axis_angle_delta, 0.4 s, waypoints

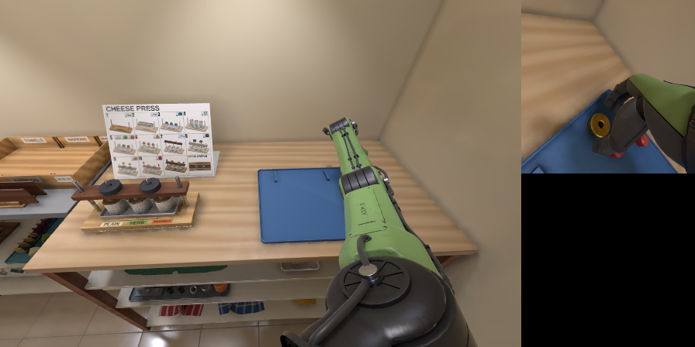R 389 -746 900, -11 4 -99, -30 -95 0, 60, tips 15 9 125, 24 84 126, 6 83 125, -10 40 66. Base. Head -38 41. Camera 116 -52 1431, 59 -46 -66, -61 -79 0

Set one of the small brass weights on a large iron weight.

position: 0.0 0.0 -1.8; rotation: 0.12 0.20 0.97 0.9; gripper: 5.3; thumb: 0.0 0.5 0.0; index: 0.0 -0.4 0.0; middle: 0.0 -0.4 0.0; ring: 0.0 0.0 0.0
base: 0.0 0.0 0.0
head: 0.1 0.1
